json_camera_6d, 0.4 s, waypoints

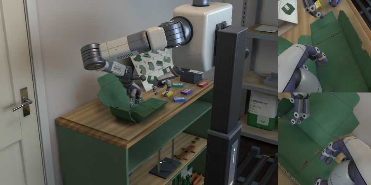R 124 5 2136, -16 96 23, -96 -20 20, 36, tips 15 22 124, 23 73 126, 6 72 125, -10 40 66, -21 39 60. L -25 60 2020, -1 96 26, -39 24 -89, 62, tips 15 -9 124, 24 -86 125, 6 -86 125, -10 -40 66, -21 -39 60. Base. Camera 903, 0 -93 -38
{"right": {"position": [0.124, 0.005, 2.136], "rotation": [-0.235, 0.193, -0.953, -0.959, -0.203, 0.196], "gripper": 0.036, "thumb": [0.015, 0.022, 0.124], "index": [0.023, 0.073, 0.126], "middle": [0.006, 0.072, 0.125], "ring": [-0.010, 0.040, 0.066], "little": [-0.021, 0.039, 0.060]}, "left": {"position": [-0.025, 0.060, 2.020], "rotation": [0.919, 0.110, -0.378, -0.394, 0.239, -0.888], "gripper": 0.062, "thumb": [0.015, -0.009, 0.124], "index": [0.024, -0.086, 0.125], "middle": [0.006, -0.086, 0.125], "ring": [-0.010, -0.040, 0.066], "little": [-0.021, -0.039, 0.060]}, "base": [0.000, 0.000, 0.000]}

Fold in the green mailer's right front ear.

{"right": {"position": [0.150, 0.008, 2.150], "rotation": [-0.486, 0.088, -0.870, -0.839, -0.328, 0.435], "gripper": 0.036, "thumb": [0.015, 0.021, 0.124], "index": [0.023, 0.073, 0.126], "middle": [0.006, 0.073, 0.125], "ring": [-0.010, 0.040, 0.066], "little": [-0.021, 0.038, 0.060]}, "left": {"position": [-0.025, 0.109, 2.040], "rotation": [0.915, 0.118, -0.386, -0.403, 0.268, -0.875], "gripper": 0.063, "thumb": [0.015, -0.008, 0.124], "index": [0.023, -0.085, 0.125], "middle": [0.006, -0.086, 0.125], "ring": [-0.010, -0.040, 0.066], "little": [-0.021, -0.039, 0.060]}, "base": [0.000, 0.000, 0.000]}
